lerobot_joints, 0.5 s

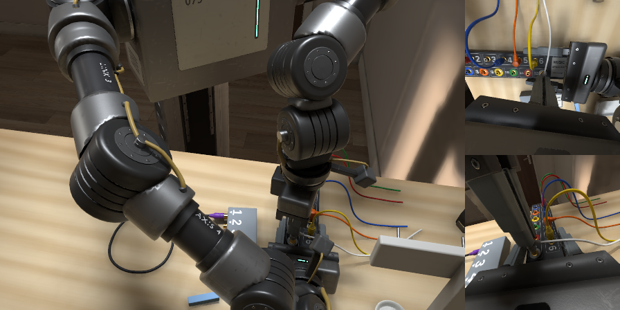R joints 85 9 -125 55 -16 91 -139, 499 -29 32, -76 59 -26, 61 79 0, 60. L joints 116 -13 -123 82 -53 30 49, 510 -56 73, 1 0 -100, 65 -76 0, 3. Torso joints 600. Base. Camera 798 -320 586, -65 33 -68, 46 89 0
{"right_j1.pos": 85.1, "right_j2.pos": 9.3, "right_j3.pos": -125.0, "right_j4.pos": 54.9, "right_j5.pos": -15.9, "right_j6.pos": 90.6, "right_j7.pos": -139.0, "right_grip.pos": 55, "left_j1.pos": 116.5, "left_j2.pos": -13.4, "left_j3.pos": -123.2, "left_j4.pos": 82.4, "left_j5.pos": -53.4, "left_j6.pos": 30.1, "left_j7.pos": 49.0, "left_grip.pos": 3, "t1.pos": 600.1, "forward.pos": 0.0, "left.pos": 0.0, "turn_left.pos": 0.0}

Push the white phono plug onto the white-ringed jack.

{"right_j1.pos": 84.2, "right_j2.pos": 8.9, "right_j3.pos": -124.7, "right_j4.pos": 53.3, "right_j5.pos": -15.6, "right_j6.pos": 92.1, "right_j7.pos": -139.0, "right_grip.pos": 45, "left_j1.pos": 113.7, "left_j2.pos": -13.7, "left_j3.pos": -123.4, "left_j4.pos": 80.9, "left_j5.pos": -54.3, "left_j6.pos": 28.6, "left_j7.pos": 47.7, "left_grip.pos": 6, "t1.pos": 598.9, "forward.pos": 0.0, "left.pos": 0.0, "turn_left.pos": 0.0}
